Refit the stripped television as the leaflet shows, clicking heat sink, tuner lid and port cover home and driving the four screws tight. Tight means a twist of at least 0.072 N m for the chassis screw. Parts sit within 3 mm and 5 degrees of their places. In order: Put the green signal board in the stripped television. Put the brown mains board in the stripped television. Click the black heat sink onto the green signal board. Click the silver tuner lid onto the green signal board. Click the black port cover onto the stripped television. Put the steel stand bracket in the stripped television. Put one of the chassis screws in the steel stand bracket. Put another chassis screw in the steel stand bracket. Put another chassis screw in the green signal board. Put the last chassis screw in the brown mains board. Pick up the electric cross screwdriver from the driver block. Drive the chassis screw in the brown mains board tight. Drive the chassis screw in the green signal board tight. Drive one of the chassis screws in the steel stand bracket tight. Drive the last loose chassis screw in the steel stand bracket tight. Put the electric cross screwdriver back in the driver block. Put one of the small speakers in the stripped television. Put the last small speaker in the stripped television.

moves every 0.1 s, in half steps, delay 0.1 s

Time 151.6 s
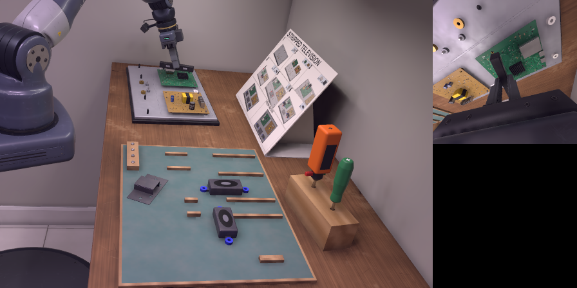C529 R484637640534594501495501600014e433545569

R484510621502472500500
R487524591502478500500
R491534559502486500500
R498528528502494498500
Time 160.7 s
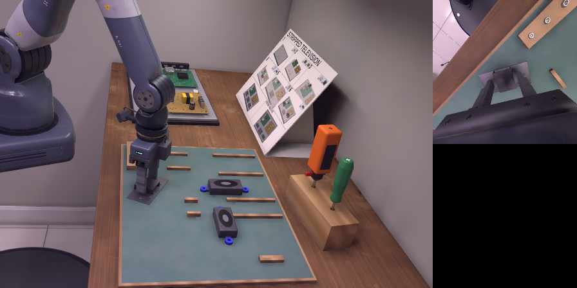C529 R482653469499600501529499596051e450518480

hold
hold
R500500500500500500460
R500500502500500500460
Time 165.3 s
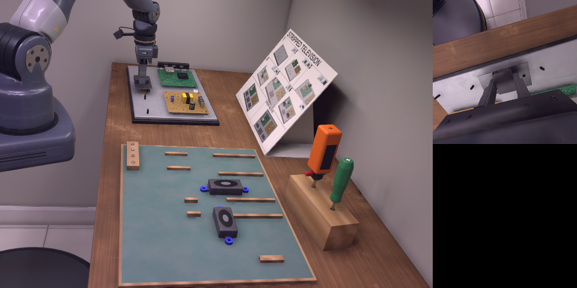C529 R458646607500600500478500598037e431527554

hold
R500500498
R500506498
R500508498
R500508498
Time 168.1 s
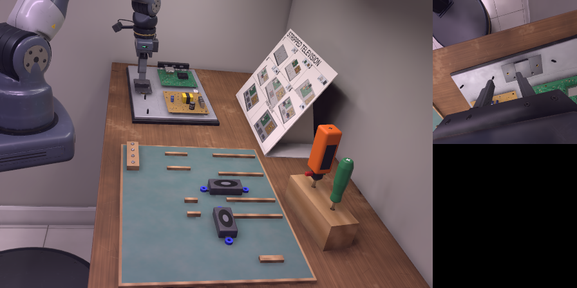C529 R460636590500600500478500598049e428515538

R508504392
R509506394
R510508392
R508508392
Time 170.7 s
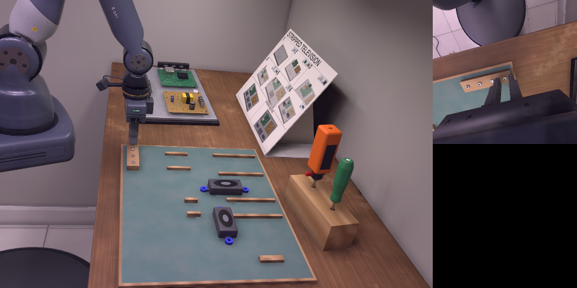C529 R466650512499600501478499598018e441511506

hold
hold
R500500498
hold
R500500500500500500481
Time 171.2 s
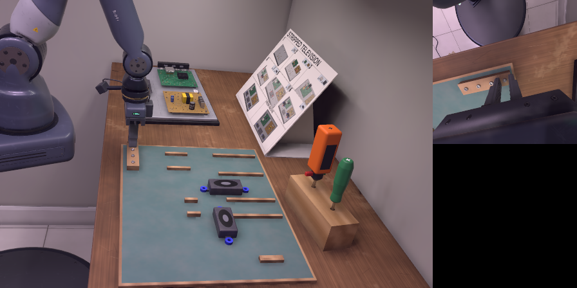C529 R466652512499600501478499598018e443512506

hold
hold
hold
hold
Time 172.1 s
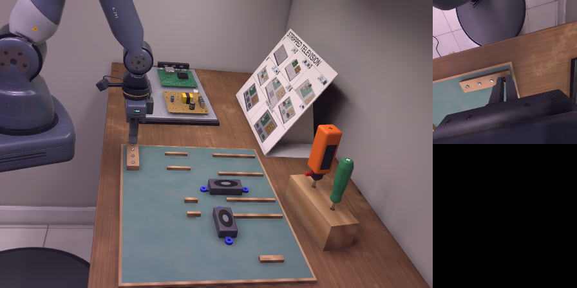C529 R466646514500600500478499598007e436509506

R495460578
R494480594
R495492602
R493496604
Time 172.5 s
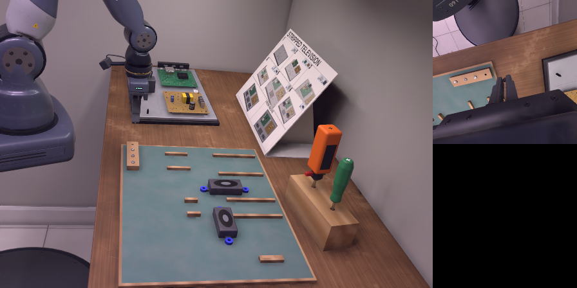C529 R465640531500600500478500598007e429507514

R493498604
R493498604
R495498604
R493498602
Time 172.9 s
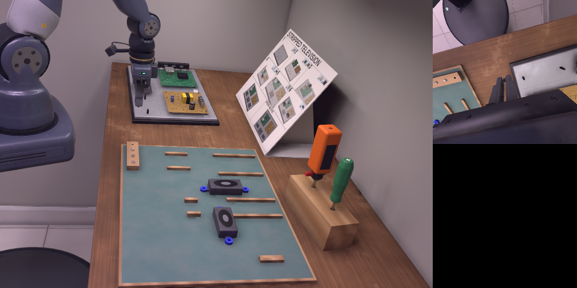C529 R464639554500600500478500598007e430510524

R493498604
R495498604
R495498602
R494502600
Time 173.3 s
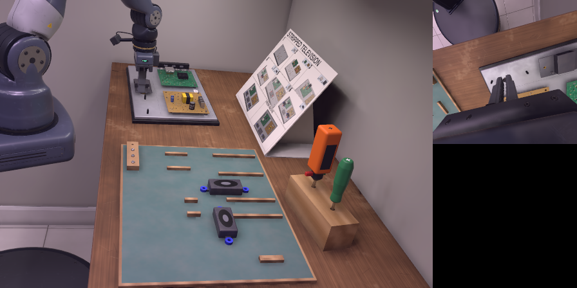C529 R462639577500600500478500598007e430515536

R495516590
R497528578
R496532552
R499528520
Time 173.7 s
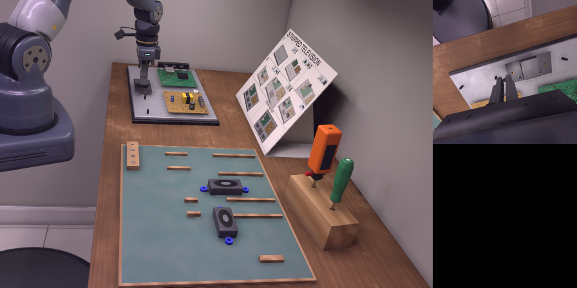C529 R461643596500600500478500598007e432523548

R500516502
R500504498
hold
hold
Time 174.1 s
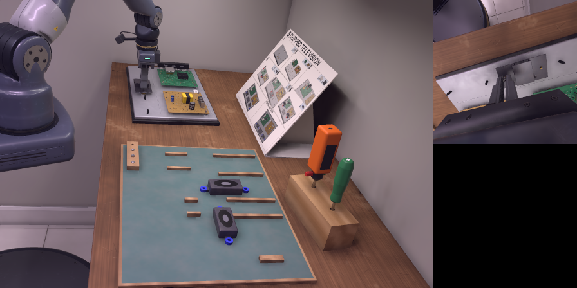C529 R461646597500600500478500598007e433524549

hold
hold
R501496496
hold
R499498496
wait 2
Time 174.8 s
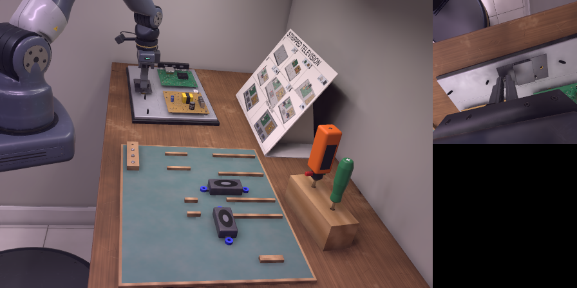C529 R461646597500600500478500598007e433524549

R500500498
R502502498
R502504498
R500504498
R498506498
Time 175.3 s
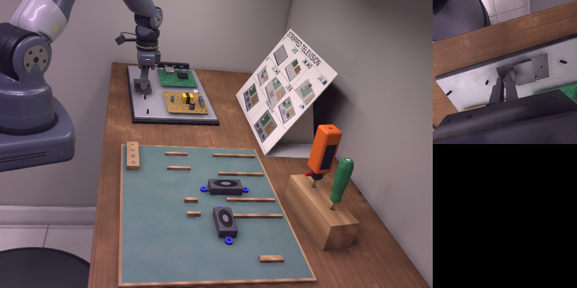C529 R461647597500600500478500598007e433524549

R498508498
hold
hold
R500498498
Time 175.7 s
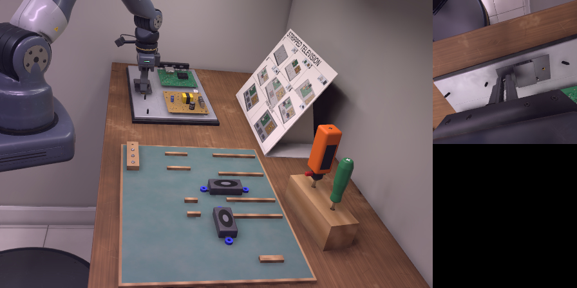C529 R461648597500600500478500598007e433525550

hold
R500498498500500500510
R500498498500500500509
hold
hold
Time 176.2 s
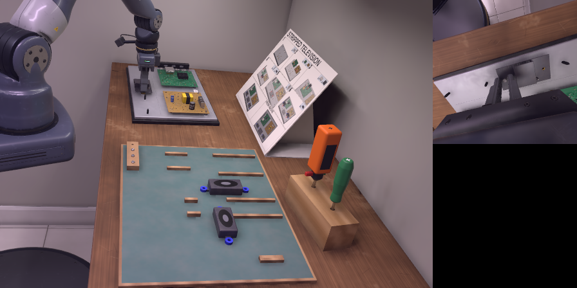C529 R461648597500600500478500598016e433525550

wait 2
R501484494
R500470484
R503464454
R503466422
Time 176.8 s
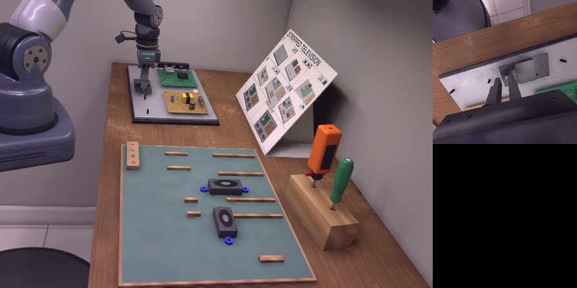C529 R461643593500600500478500598016e432521545

R506478402
R505490394
R506498388
R506500388
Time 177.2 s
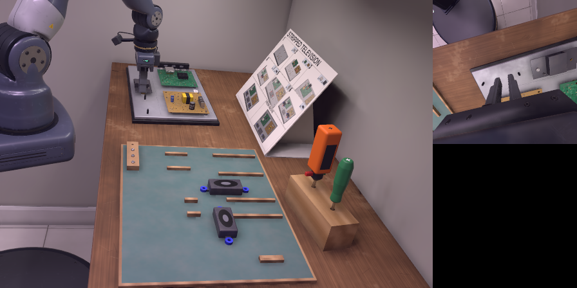C529 R463641571499600501478499598016e431514532

R506500390
R506500390
R508502390
R508502392
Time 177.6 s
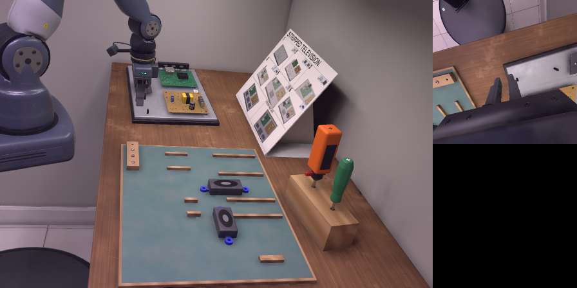C529 R465641547499600501478499598016e431509520

R508500390
R508500390
R508502390
R508506390
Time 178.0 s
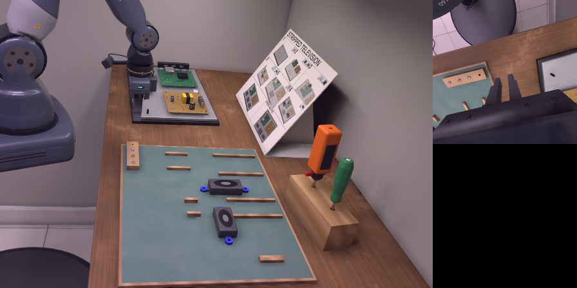C529 R466641523499600501478499598016e431507509

R507518398
R506532414
R504536444
R502532474
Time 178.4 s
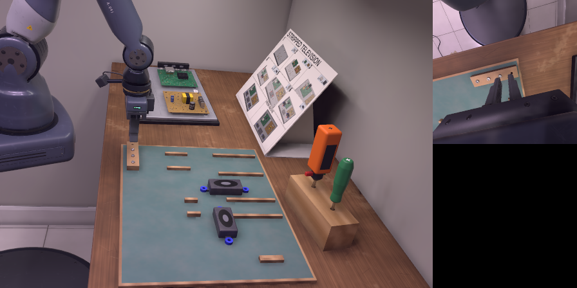C529 R467647505499600501478499598016e438509501

R501518492
hold
hold
hold
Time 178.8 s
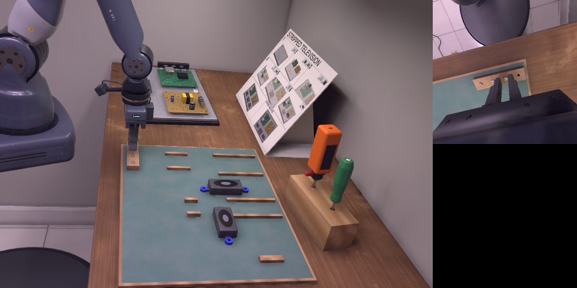C529 R467649504499600500478499598016e441511501

hold
R500500500
R502500502
hold
R500500500
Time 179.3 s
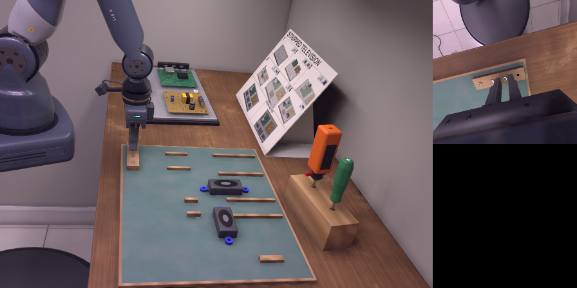C529 R468649505499600500478500598016e441511502

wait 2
R500508500
R500516500
hold
R498502500
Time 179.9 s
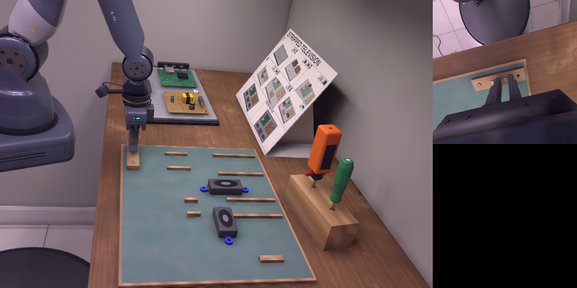C529 R468651505499600500478499598016e444512502

hold
hold
R500500500500500500483
hold
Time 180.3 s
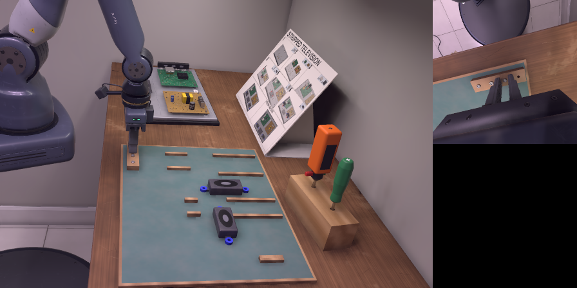C529 R468651505499600500478499598016e444512502

hold
hold
hold
hold
R500488500
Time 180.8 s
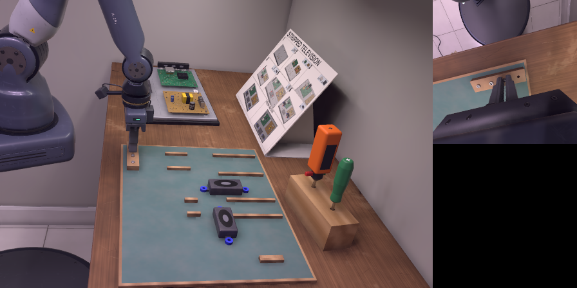C529 R468651505499600500478500598007e444512502

R500470500
R499446508
R496432526
R492440566
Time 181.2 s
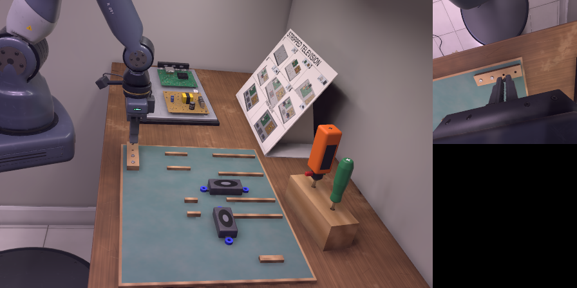C529 R467641507500600500478500598007e431506502

R489464605
R488484628
R489496634
R487502633
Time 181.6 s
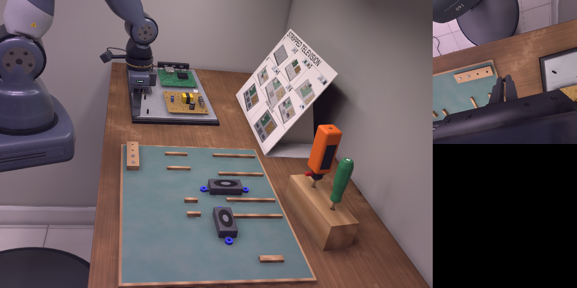C529 R465636532500600499478501598007e426506511

R486502637
R486502635
R487504633
R489504634
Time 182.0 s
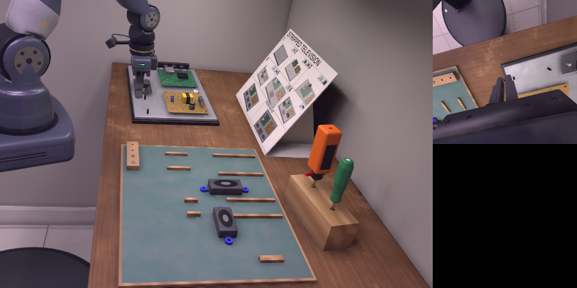C529 R462636562500600499478501598007e427510525

R489502634
R486502635
R486502635
R489504632
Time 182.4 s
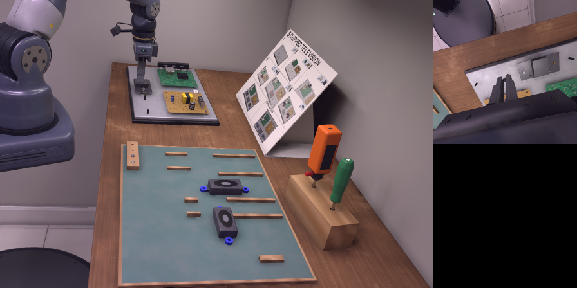C529 R459636591500600499478501598007e428517541

R490510628
R490528612
R492542586
R495542548
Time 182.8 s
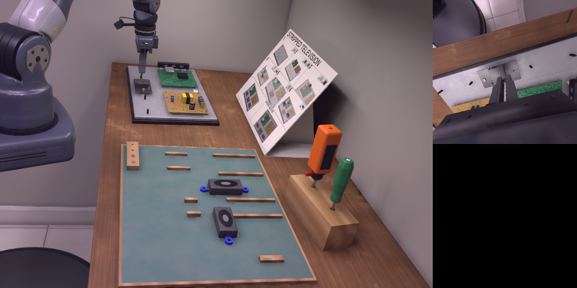C529 R457642616500600499478501598007e429529557

R500534514
R500518498
hold
hold
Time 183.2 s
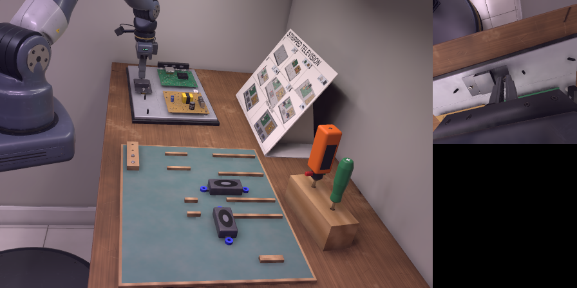C529 R456646618500600500478500598007e430532560

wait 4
R499498496
hold
hold
R500498498
hold
R500500498
R502502498
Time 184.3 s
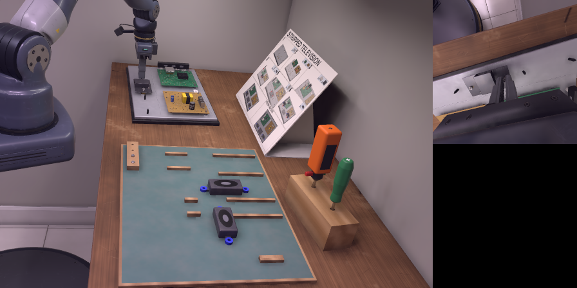C529 R456646618500600500478500598007e430532560

R503502496
R501504496
R498506498
R498508498
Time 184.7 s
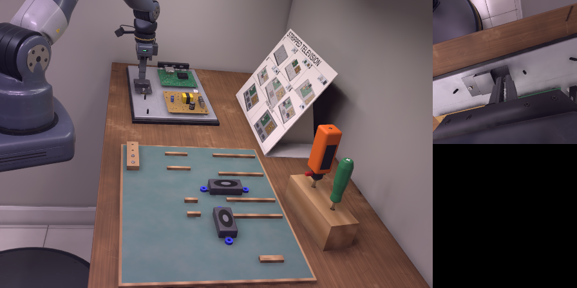C529 R457648618500600500478500598007e431533560

hold
hold
R500500498500500500510
R500500498500500500509
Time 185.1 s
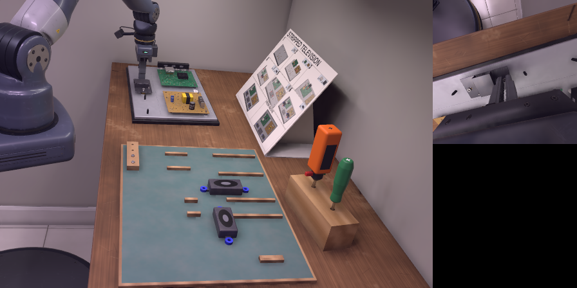C529 R457648618500600500478500598008e431533560

hold
hold
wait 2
R500486498
R499472494
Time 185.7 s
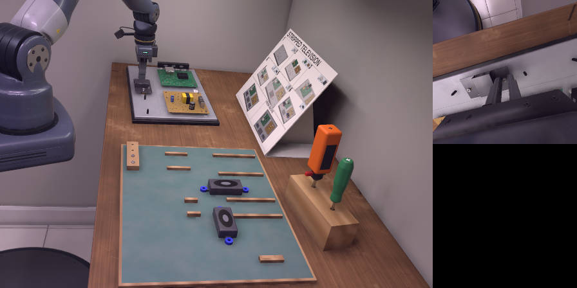C529 R457648618500600500478500598016e431533560

R501452480
R504438458
R507442424
R510458392
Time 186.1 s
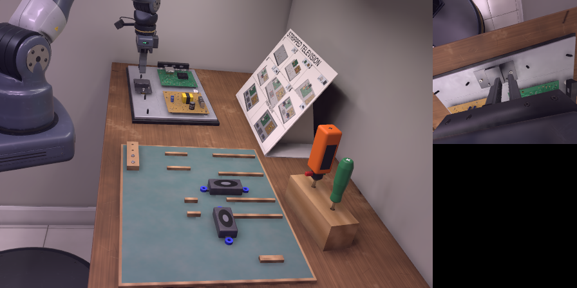C529 R458636609500600500478500598016e429523551

R510480376
R510494372
R512500372
R513502370
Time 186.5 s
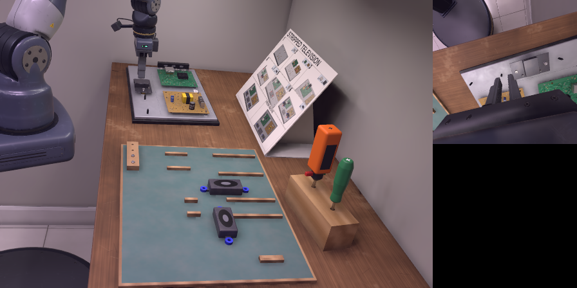C529 R460634582500600501478499598016e428513534

R512504374
R512504372
R512504372
R513504370
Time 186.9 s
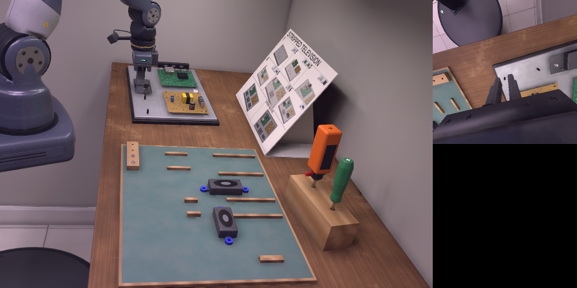C529 R463635554499600501478499598016e427508520

R512502372
R512502374
R512504374
R513508370
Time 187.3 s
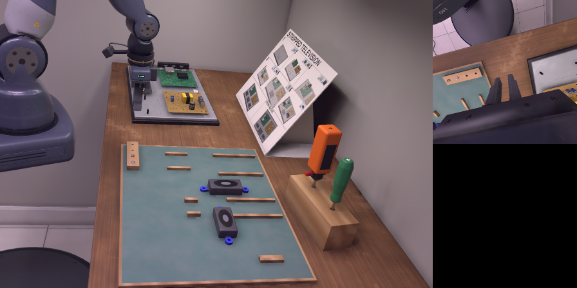C529 R466636527499600501478499598016e425505508

R514516373
R514528379
R510544400
R509556426
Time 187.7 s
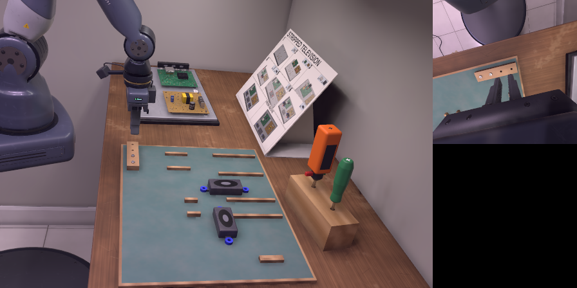C529 R468642502499600501478499598016e432507499

R506548460
R504530486
R501514496
hold
